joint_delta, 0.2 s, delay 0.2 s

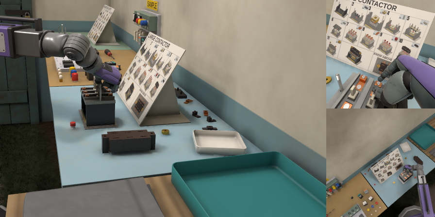R joints 13 91 72 42 -74 -34, 652 11 105, -16 41 -90, 92 40 1, 0, tips 18 37 121, 15 66 123, 7 33 73, -8 29 67, -17 31 59. Torso joints 618. Base. Camera 928 -1185 479, -6 94 -34, 99 8 5

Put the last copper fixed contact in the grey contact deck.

R498500502499501502503t499494502i500499500m500500500r500500500l500500500 B500500500
